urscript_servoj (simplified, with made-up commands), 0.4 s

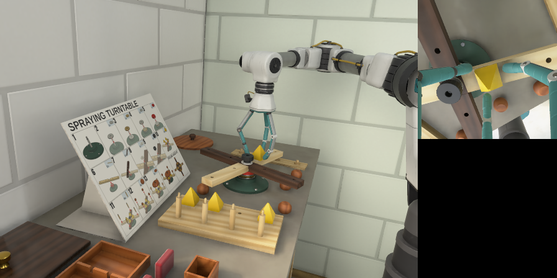R joints 105 69 -101 116 -88 87 36, 431 -273 891, 0 0 -100, -98 -19 0, 55, tips 0 -34 199, 29 17 199, -30 17 199. Torso joints 291. Base. Camera 425 806 1270, 15 -94 -30, -98 -18 5
servoj([1.8349, 1.2055, -1.7643, 2.0300, -1.5277, 1.5235, 0.6218])
rq_move(175)
set_thumb([0.000, -0.034, 0.199])
set_index([0.029, 0.017, 0.199])
set_middle([-0.030, 0.017, 0.199])
set_torso([0.291])
set_base([0.000, 0.000, 0.0000])

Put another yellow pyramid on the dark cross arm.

servoj([1.9505, 1.1020, -1.7477, 1.9713, -1.4201, 1.6000, 0.6159])
set_thumb([0.000, -0.033, 0.199])
set_torso([0.287])
set_base([0.000, 0.000, 0.0003])
